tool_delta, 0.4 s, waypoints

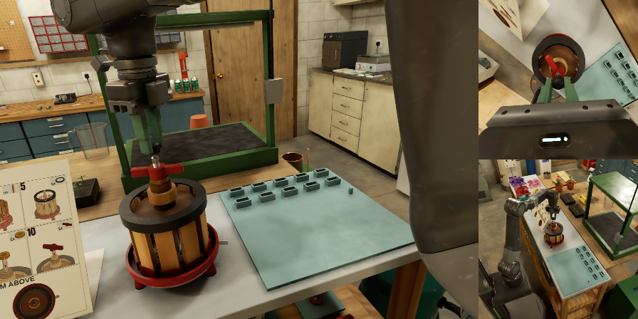R -175 178 498, -1 100 0, 38 0 92, 23. Base. Camera 471, -3 41 91, 100 7 0

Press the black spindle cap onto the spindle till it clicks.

R500500508500500498477 B500500499
